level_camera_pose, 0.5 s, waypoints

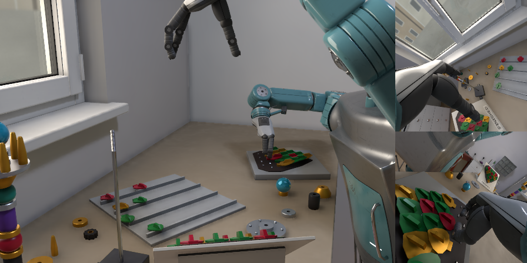R 226 428 1256, 6 99 -11, -9 -10 -99, 10, tips 18 28 107, 18 62 108, 6 44 73. L 11 49 761, 0 100 0, 100 0 6, 96, tips 15 12 123, 21 -106 124, 4 -106 125. Base. Camera 464, 0 26 97, 100 1 0
R556607564506599489491490401010t500500500i500500500m500500500 L503512440500600500600500506096t500500500i500500500m500500500 B500500500

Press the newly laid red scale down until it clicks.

R556613564505599489492489401006t500504500m500500501
